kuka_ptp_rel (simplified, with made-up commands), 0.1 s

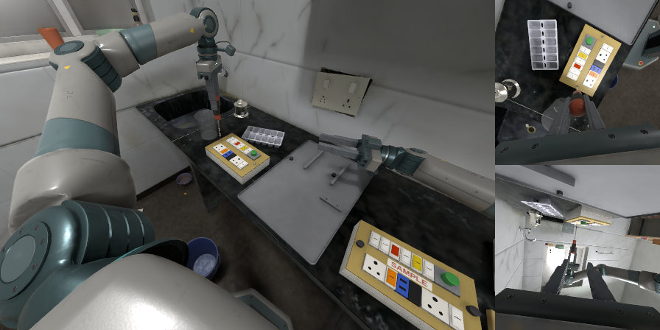R joints 82 27 -97 77 5 50 -107, 655 82 1036, -17 99 0, -99 -17 -1, 46. L joints 116 62 -104 83 -79 101 133, 604 520 1076, 0 0 -100, -93 -38 0, 30. Torso joints 660. Base. Camera 124 46 1387, 59 39 -71, 55 -84 0

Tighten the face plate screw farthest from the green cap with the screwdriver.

L: PTP_REL {A1 -0.39, A2 0.27, A3 -0.23, A4 0.48, A5 -0.10, A6 -0.62, A7 -0.56}
L: GRIP(19.7)
